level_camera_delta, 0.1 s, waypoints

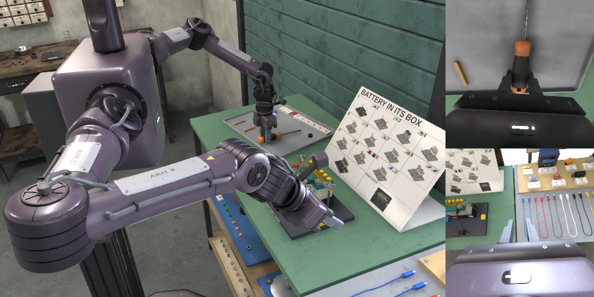R 178 548 585, 66 71 24, 34 0 -94, 26. L 109 797 1338, 0 100 0, 40 0 -92, 32. Base. Camera 814, -4 52 85, 100 8 0

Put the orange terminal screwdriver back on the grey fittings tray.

R500500501500500498500 L500500500500500500514 B500500500
